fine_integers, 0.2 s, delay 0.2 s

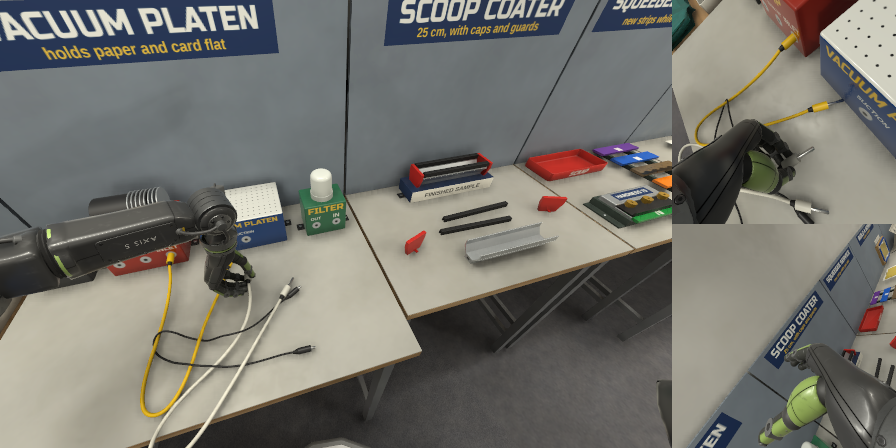R 499 -210 1430, 80 56 -19, 57 -82 -3, 96, tips 15 -12 123, 21 106 124, 4 106 125, -13 107 122, -28 104 102. L 495 149 879, 11 -49 -86, 13 -85 50, 9, tips 15 -36 124, 22 -61 126, 3 -60 125, -13 -57 122, -27 -56 109. Base. Camera 105 -11 1402, 71 -9 -69, -13 -99 0
49923,-20956,142974,-20700,-6192,-16875,9600,1494,-1203,12307,2111,10565,12424,394,10633,12532,-1255,10668,12163,-2816,10436,10223,49505,14909,87892,26060,2132,925,929,1531,-3617,12429,2177,-6120,12615,334,-5971,12526,-1303,-5695,12225,-2724,-5579,10949,0,0,0

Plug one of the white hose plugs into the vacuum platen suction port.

49855,-20942,143002,-20689,-6192,-16886,9600,1492,-1200,12307,2112,10562,12425,393,10631,12533,-1256,10666,12164,-2816,10434,10224,50412,15064,87615,26064,2240,945,0,1748,-5700,11675,2066,-4769,12180,393,-5305,12231,-1204,-5296,12125,-2718,-5574,10950,0,-2,-1
